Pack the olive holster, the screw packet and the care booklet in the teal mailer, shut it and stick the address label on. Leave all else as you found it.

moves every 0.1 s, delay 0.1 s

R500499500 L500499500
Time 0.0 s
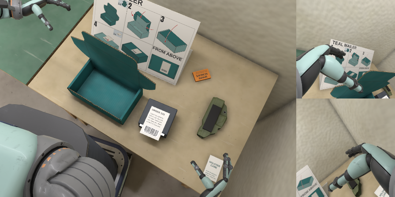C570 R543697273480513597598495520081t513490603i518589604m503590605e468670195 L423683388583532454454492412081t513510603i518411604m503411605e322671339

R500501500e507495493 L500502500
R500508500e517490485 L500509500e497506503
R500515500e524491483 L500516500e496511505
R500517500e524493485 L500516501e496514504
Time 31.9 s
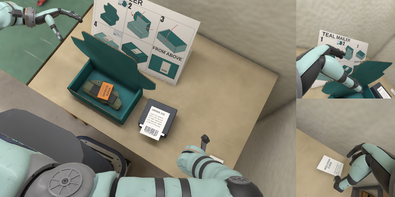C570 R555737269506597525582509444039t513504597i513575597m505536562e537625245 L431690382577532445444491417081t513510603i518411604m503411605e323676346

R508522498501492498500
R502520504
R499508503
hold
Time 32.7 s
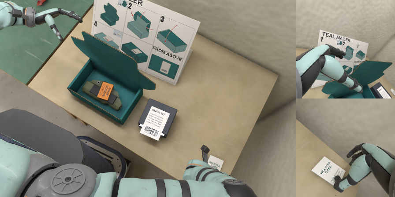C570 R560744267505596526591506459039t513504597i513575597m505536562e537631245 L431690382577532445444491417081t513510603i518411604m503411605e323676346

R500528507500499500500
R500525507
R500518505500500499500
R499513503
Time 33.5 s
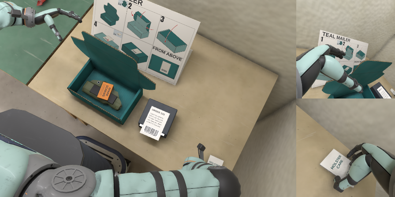C570 R560759271507596526591505459039t513504597i513575596m505536562e534645253 L431690382577532445444492417081t513510603i518411604m503411605e323676346

Rt500503496i500495497
R499503501t500508494i500490496
R499503501t501512494i501487496
R499501500t500508498i500494499
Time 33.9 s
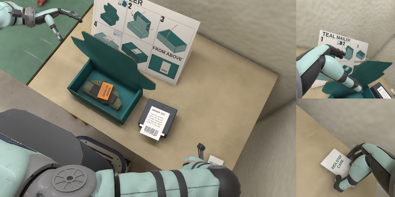C570 R560759271507596526591505459034t513507594i513571593m505536562e534646253 L431691382577532445444491417081t513510603i518411604m503411605e323676347

Rt499501502i500496501m500500499
R499501499t499501502i501495501m500500498
R499501499m500500497
Ri501496500
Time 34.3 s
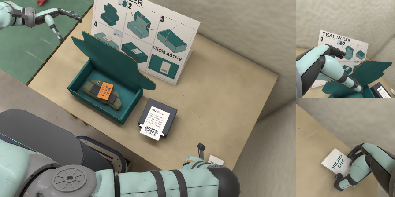C570 R560759271506596526591505459033t513508593i513570593m505536562e534646253 L431690382577532445444491417081t513510603i518411604m503411605e323676347

Rm500500498
R499499500
R498489500
R497477501
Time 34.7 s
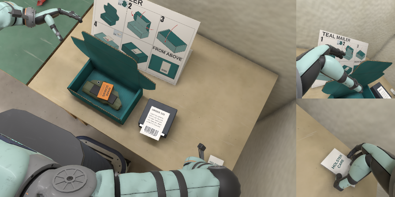C570 R560759271506596526591506459033t514508594i513570593m505536559e534645253 L431691382577532445444491417081t513510603i518411604m503411605e323676347

R489466507t500504499m500500499
R479462515i500497499
R469467524500501501500t500505499i500496499m500500498
R462475530t500506500i500495499
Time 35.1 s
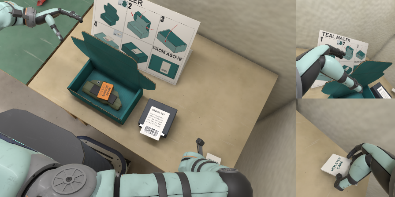C570 R556747275506596526591506459032t513509594i513569593m505536558e537635251 L431690382577532445444491417081t513510603i518411604m503411605e323676346

R459481533499501501500i500494499m500500498
R458483535t501507500i501493499m500501498
R457485534500501500500t501508499
R457486534i501492498m500501498
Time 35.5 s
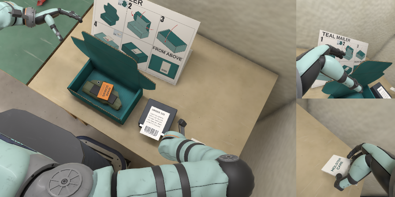C570 R539738289505597525590506458032t513509595i513569593m505537556e536632258 L431691382577532445444491417081t513510603i518411604m503411605e323676347

R457487533500501500500t500510498i501491498
R456489533500502500500m500500498
R456490533500502499500
R456490534500502499500
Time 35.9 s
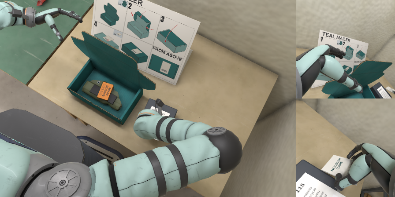C570 R520733304506597525589506456032t513509594i513569593m505538554e532635273 L431690382577532445444491417081t513510603i518411604m503411605e323676346

R456492533501502499500
R456493532501502499500
R455494532500502499500
R455495531
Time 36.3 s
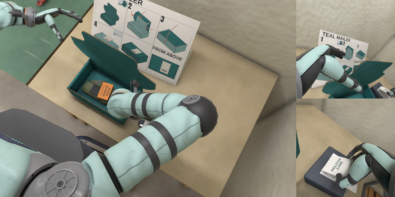C570 R501730319509596526588505453032t513509594i513569593m505537553e522638292 L431691382577532445444491417081t513510603i518411604m503411605e323676346

R454497530500501500500
R454498529501502500500
R453499528501502501500
R453500527500502502500
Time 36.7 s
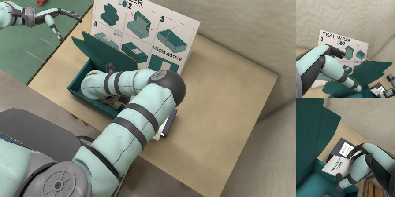C570 R481729333510596526587504450032t513509594i513569593m505537553e505641308 L431691382577532445444491417081t513510603i518411604m503411605e323676346

R453503526
R456506524500501501500
R466512518
R479516511501500501500
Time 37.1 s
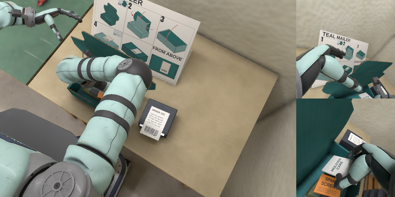C570 R460731345510597524585504448032t513509594i513569593m505537553e486646317 L431691382577532445444491417081t513510603i518411604m503411605e323676346

R491510504
hold
R502500499
hold
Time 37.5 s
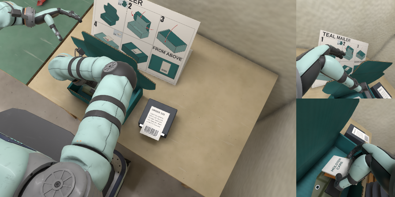C570 R454735348509596525585505448032t513509594i513569593m505537553e479651317 L431691382577532445444491417081t513510603i518411604m503411605e323676347

hold
hold
hold
R501498498
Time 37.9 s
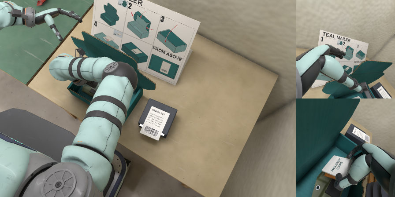C570 R454736348509596525585506448032t513509594i513569593m505537553e479651317 L431691382577532445444491417081t513510603i518411604m503411605e323676346

hold
hold
R501499498
hold
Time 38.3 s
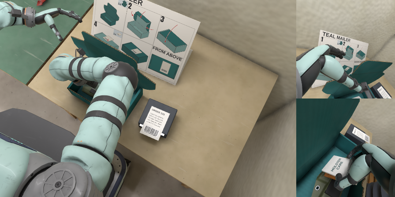C570 R455736348509596525585506448032t513509594i513569593m505537553e479651317 L431691382577532445444491417081t513510603i518411604m503411605e323676346

hold
R501508499
R501518499
R501519499
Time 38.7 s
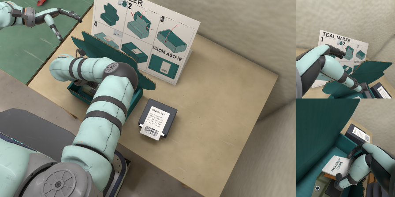C570 R455737348509596525585506448032t513509594i513569593m505537553e479652317 L431691382577532445444491417081t513510603i518411604m503411605e323676346

R501515498
R500511498
R501508498
R501504499
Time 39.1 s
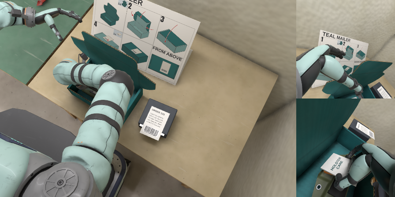C570 R455745348509596525585505448032t513509594i513569593m505537553e476658315 L431691382577532445444491417081t513510603i518411604m503411605e323676346

hold
R500500499
hold
Rt500507499i501493499
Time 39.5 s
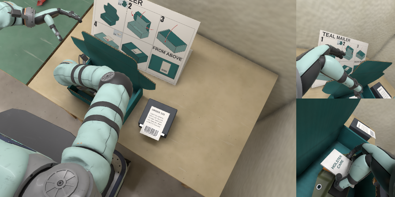C570 R455746348509596525585505448032t513508594i513569593m505537553e476659314 L431690382577532445444492417081t513510603i518411604m503411605e323676346

Rt500503500i500498500
R500498499t500499501i500500501
R500497499t500499502i500502502
R500495499t499498503i500502503
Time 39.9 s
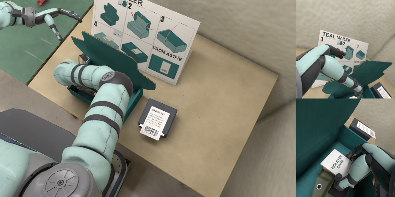C570 R455746348509596525585505448032t513508594i513569593m505537553e476659315 L431691382577532445444491417081t513510603i518411604m503411605e323676346

R500486497t500497504i500503504
R500477496t500498502i500504504m500499503
R500467496t500498500m500500505
R499460496t500498499i500503501m500500505
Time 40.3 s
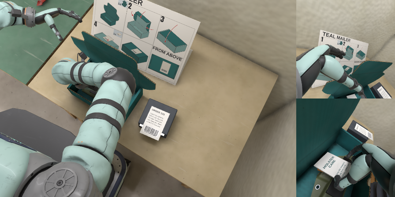C570 R455740347509596525585506448037t513505598i513573597m505537554e478654316 L431691382577532445444491417081t513510603i518411604m503411605e323676346

R500460497m500500505
R500465498m500500504
R500479498m500500504
hold
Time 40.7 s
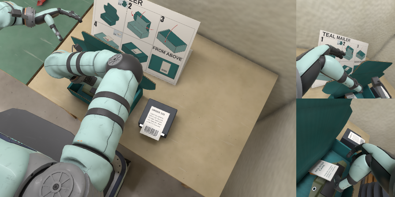C570 R454724346509596526585506448040t513504597i513575598m505537560e483642319 L431691382577532445444491417081t513510603i518411604m503411605e323676346

R501498499
hold
hold
Rt500496502i500505500m500501504
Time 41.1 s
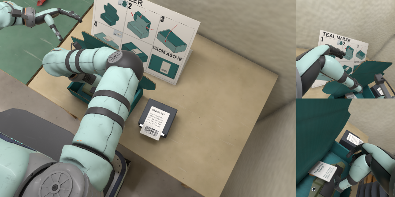C570 R454723346509596525585506448040t513503597i513575598m505537562e483640320 L431691382577532445444491417081t513510603i518411604m503411605e323676346

Rt500485503i501517498m499510520
Rt500473499i503527495m498539534
Rt500471490i505528491m498565525
Rt499480489i504519492m499564507
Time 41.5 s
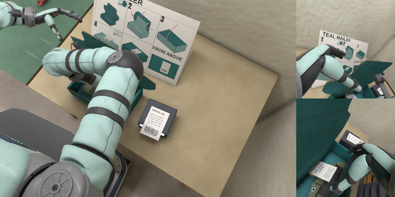C570 R454723346509596525585506448080t513484600i514597596m504557592e483640320 L431691382577532445444491417081t513510603i518411604m503411605e323676346

Rt500489491m500541494
hold
Rt500497497
L498497499
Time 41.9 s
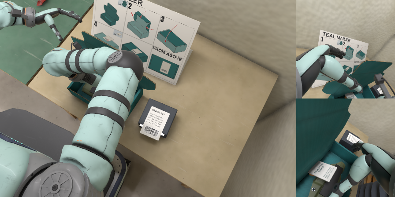C570 R454723346509596525585506448081t513470590i518610589m503610591e483640320 L431691382577532445444491417081t513510603i518411604m503411605e323676346

L485491502
L472485505
L466482506
L468482505
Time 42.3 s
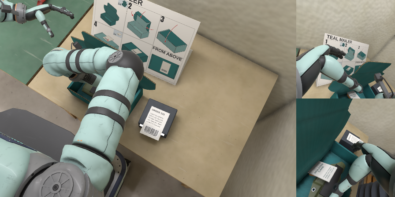C570 R455723346509596525585506448081t513469589i518610589m504611591e483640320 L422687384577532445445491417081t513510603i518411604m503411605e318674345

L481489502
hold
L501498499
hold
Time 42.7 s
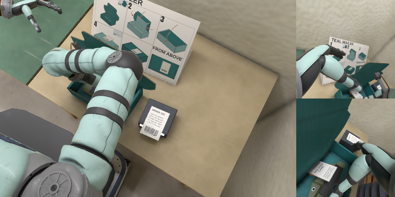C570 R454723346509596525585506448081t513469589i518610589m504611591e483640319 L415683386577532445445491417081t513510603i518411604m503411605e312670344

hold
hold
L500498498
L500497497
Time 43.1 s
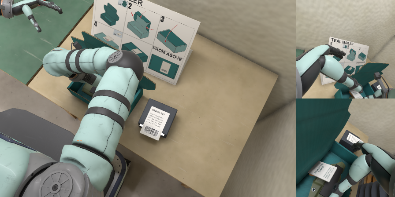C570 R454723346509596525585506448081t513469589i518610589m504611591e483640320 L415683386577532445444491417081t513510603i518411604m503411605e312670344

hold
hold
hold
L501499498501501500500
L503500495506505502500
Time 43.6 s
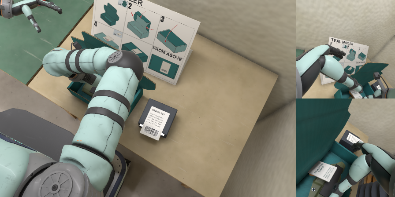C570 R455723346509596525585506448081t513469589i518610589m504611591e483640320 L415683385577532445444492417081t513510603i518411604m503411605e312670344

L506503490515512505500
L509507485526521507500
L511511482536532509500
L509514482544541509500
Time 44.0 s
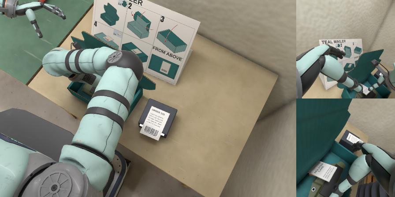C570 R454723346509596525585506448081t513469589i518610589m504611591e483640319 L417686381559555441426509434081t513510603i518411604m503410605e315671346

L505514485550548507500
L502512491553555505500
L499508500552560504500
L498503507548561503500
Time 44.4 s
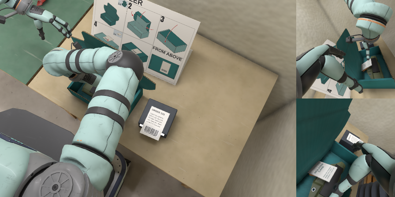C570 R455723346509596525585506448081t513469589i518610589m504611591e483640320 L418694377517595473404522518081t513510603i518411604m503410605e327668355

L499499512542559502500
L501495514534553501500e529486516
L502492514526544502500e524489512
L502493510518532502500e518491508
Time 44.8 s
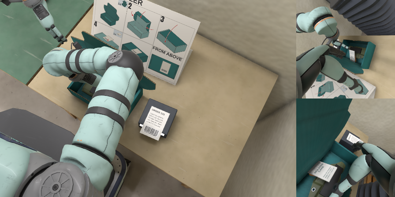C570 R455723346509596525585506448081t513469589i518610589m504611591e483640320 L418694385514597520453488587081t513510603i518411604m503410605e339662363

L501495505510518502500
hold
hold
R500498498501502501500i500499501m500499501 L503498498500500500500m500501500
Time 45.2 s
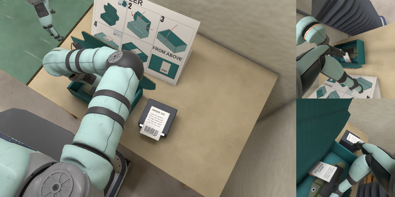C570 R455723346509596525585506448081t513469589i518610589m504611591e483640320 L418693387518594529475476594081t513510603i518411604m503410605e344659366

R504495495503507506500t500506505i500494505m500493505 L514496494t500494501i500506501m500506500
R509491490505514511500t500511509i500488509m500488509 L526496490t500489501i500511501m500512500
R513489487507519515500t500511509i500488509m500488509 L530502489t500489501i500512501m500512500
R515489485509522518500t500508506i500488508m500488508 L526509491t500488500i500511500m500512500
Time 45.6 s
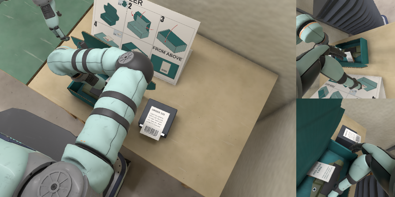C570 R456720344502595530575518437081t513475595i518602596m504602597e489639318 L425693385518594529475476594071t513503605i518420606m503419605e349659367

R514489484509523519500t500505503i500489507m500488506 L515514494t500488500i500511500m500512500
R513488485509523519500t500504502i500488506m500487504 L504516496t500488500i500511500m500512500
R512488485509524519500t500505502i500487504m500488502 L499510498t500489500i500511500m500511500
R511488485509524519500t500507504i500488502m500490501 L498503499t500490499i500506499m500503499
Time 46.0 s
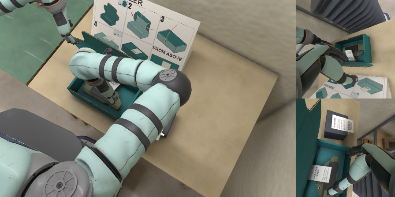C570 R462716338489589545540546421081t513483600i518589604m504587605e509637306 L431699383517594529475476594044t513489605i518433606m503433605e355662365

R511489486509524519500t500508503i500490500m500488500 Lt500501500i500502500m500501500
R512489486508525518500t500510503i500489500m500488500 Lt500498500i500501500m500502500
R512489486507526517500t500511502i500489500m500488500 Lt501488498i500509499m500506500
R512490487505527515500t500512501i500488500m500488500 Lt500499500i500501500m500502500
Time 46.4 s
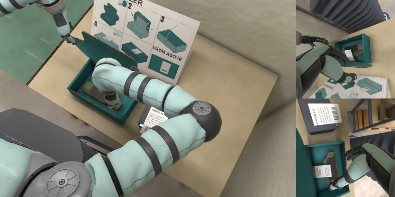C570 R467711333486578561494561421068t513493604i518574605m504573605e525638287 L431700383518594529475476594035t513485604i518437605m504437605e355663364

R510492490501528512500t500514500i500490500m500493500 Lt500492499i500505499m500503499
R508493493496529509500t500512500i500495500m500495500 Lt499505501i500496501m500499501
R510492499491529506500t500512500i500497500m500497500 Lm500499500
R514490505488528505500t500501500m500499500
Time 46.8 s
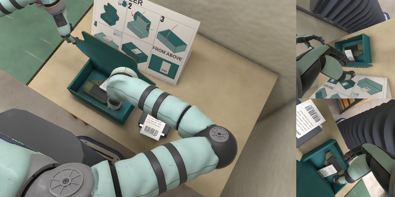C570 R473708329501577563452556433043t513508604i517563605m504564605e532638273 L431700383518594529475476594027t513479604i518440605m504439605e355663364

R521485511488528506500t500504500i500495499m500497499 Li500499500m500499500
R529480515489529507500t500501500i500499500m500499500
R535475518491528509500t500505500
R539474520492527510500t500505500
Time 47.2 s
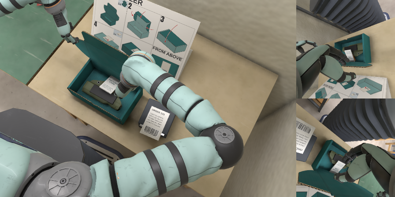C570 R484701334517588544421539452037t513512604i517560605m504562605e533631272 L431700383518594529475476594032t512483605i518439606m504438605e355663364

R536481518493525509500t500505500i500498500m500499500
R529491515494520507500t501510498i500493498m500496499
R517505509497512504500t500502500i500499500m500499500
R505515503t500499500i500503500m500501500
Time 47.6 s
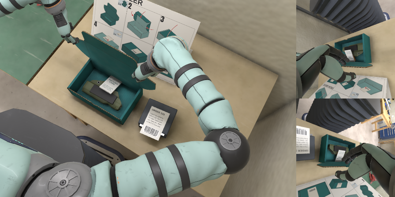C570 R499695341517594529405524479026t513520604i517557604m504560605e534627270 L431700383518594529475476594032t512483605i518439606m504438605e355663364

R499512500
hold
hold
hold
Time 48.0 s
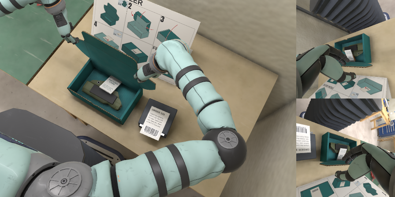C570 R499700342517594529405524480032t513517604i517561605m504562605e534630270 L431700383518594529475476594032t512483605i518439606m504438605e355663364

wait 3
L499499500
R498498499
hold
hold
R498514499t500501500i500499500m500499500 L498513499t500499500i500501500m500501500
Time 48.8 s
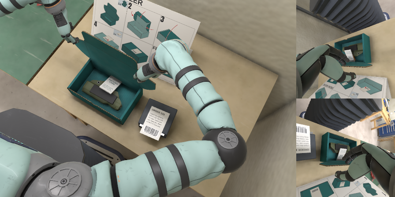C570 R499700342518594529405524480032t513517604i517562605m504562605e534630270 L431700383518594529475476594032t512483605i518439606m504438605e355663364

R498528499t500504500i500498500 L497527499
R498527498t500501500i500499500 L497527499
R499520498t500505500i500498500m500499500 L498519499
R499510499t500499500i500500501 L499510499
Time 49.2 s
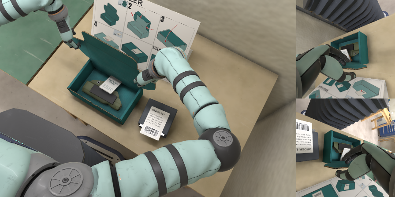C570 R498710341517594529405524480029t513519604i517560605m504561605e533636271 L430710383518594529475476594030t512482605i518439606m504439605e355667362

hold
Ri500501500
Rm500501500
Rt500502500i500495499m500498500 Lt500497500i500504500m500503500
Rt500504500i500495500m500496500 Lt500494500i500506500m500505500
